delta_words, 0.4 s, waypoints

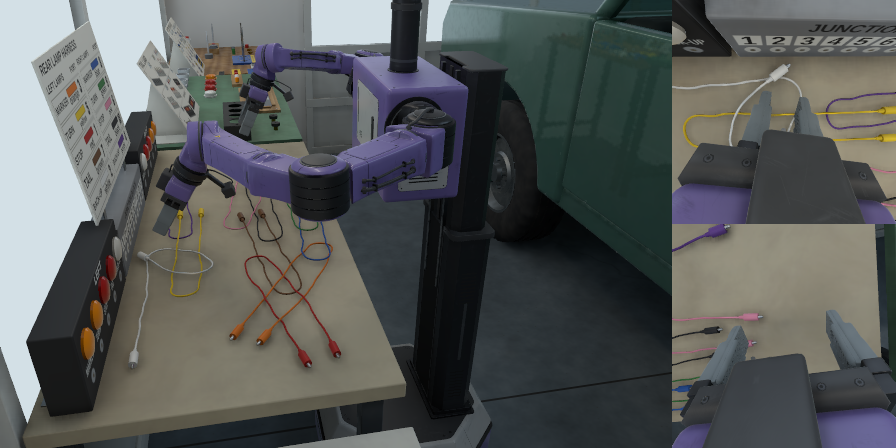R -270 506 1601, -42 91 -8, -18 0 98, 94. L -362 543 1046, -50 86 0, 0 0 100, 30. Base. Camera 626, 0 46 89, 100 0 0

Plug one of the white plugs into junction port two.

R right 0 L right 1 down 9 near 28 cw 20 B500500500
